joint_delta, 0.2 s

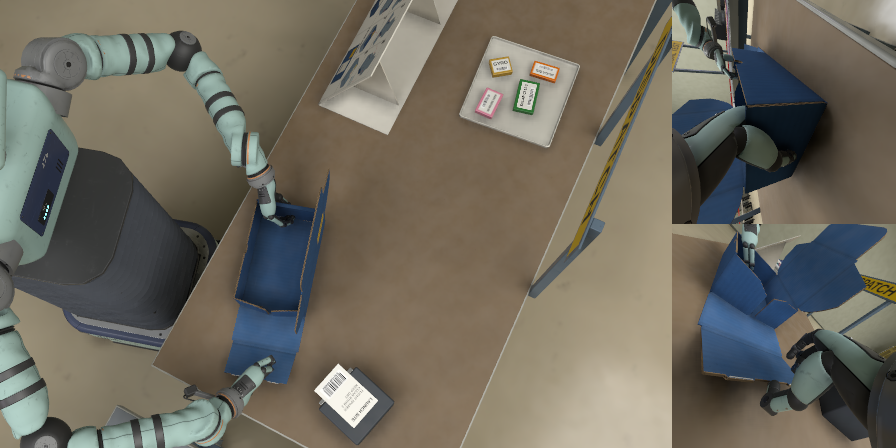R joints 48 64 -58 80 136 -36 -57, 553 -260 813, 16 23 -96, 55 79 28, 25, tips 16 14 90, 13 67 92, 5 36 62. L joints 40 43 -46 100 62 -52 -32, 531 115 807, 57 9 -82, -7 100 6, 5, tips 10 -31 103, 17 -48 104, 4 -49 104. Torso joints 241. Base. Camera 838 -369 2422, -11 28 -95, 98 19 -6

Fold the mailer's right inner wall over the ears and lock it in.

R471470525462510491458502t501497500i499500500m500500500 L499497496491500509487495t505482493i500508497m500502499 B500500500
